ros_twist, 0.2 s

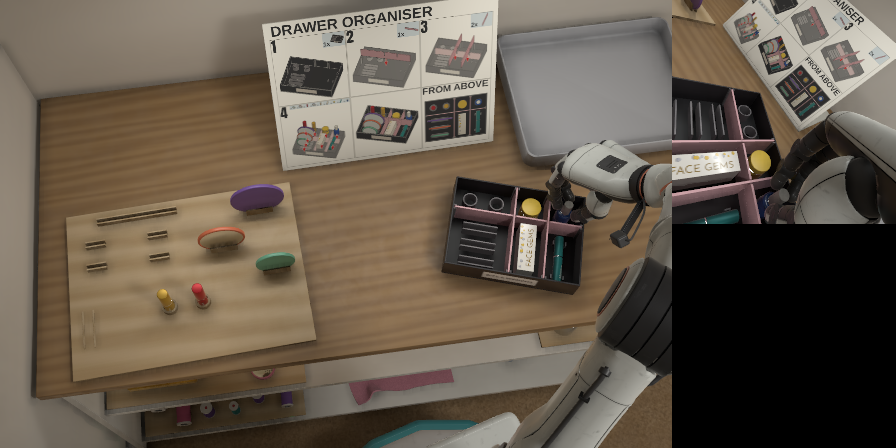R 467 -382 74, 0 0 -100, 96 26 0, 15, tips 21 51 177, 31 89 179, 6 85 176, -14 57 94, -30 56 85. Base. Camera 55 246 1391, 38 -15 -91, -39 -92 -1

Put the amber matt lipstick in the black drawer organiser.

twist: {linear: {x: 0.000, y: 0.000, z: 0.000}, angular: {x: 0.00, y: 0.00, z: 0.00}}
gripper: {position: 0.015}
thumb: {thumb_x: -0.001, thumb_y: 0.006, thumb_z: -0.001}
index: {index_x: -0.005, index_y: 0.005, index_z: 0.000}
middle: {middle_x: 0.000, middle_y: 0.011, middle_z: 0.005}
ring: {ring_x: 0.000, ring_y: 0.000, ring_z: 0.000}
little: {little_x: 0.000, little_y: 0.000, little_z: 0.000}
cmd_vel: {linear: {x: 0.000, y: 0.000}, angular: {z: 0.00}}
